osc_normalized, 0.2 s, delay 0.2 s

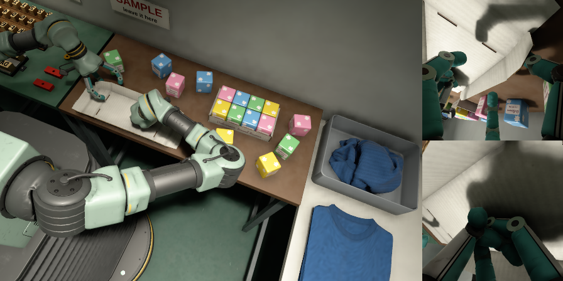R 424 -108 -8, 15 43 -89, -83 -44 -35, 37, tips 0 28 91, -18 -12 121, 16 -25 105. L 477 34 47, 0 -43 -90, 41 82 -39, 80, tips 0 48 147, 41 -24 147, -41 -24 147. Base. Camera 5 -469 907, 44 8 -90, 36 -93 9

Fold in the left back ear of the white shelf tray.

[0.000, 0.000, 0.000, 0.000, 0.000, 0.000, 0.69, 0.000, 0.000, 0.000, 0.000, 0.000, 0.000, -0.013, 0.003, -0.006, -0.060, -0.088, 0.013, 0.000, 0.000, 0.000, -0.13, 0.000, 0.000, 0.000, 0.000, 0.000, 0.000, 0.000, 0.000, 0.000, 0.000, 0.000, 0.000]
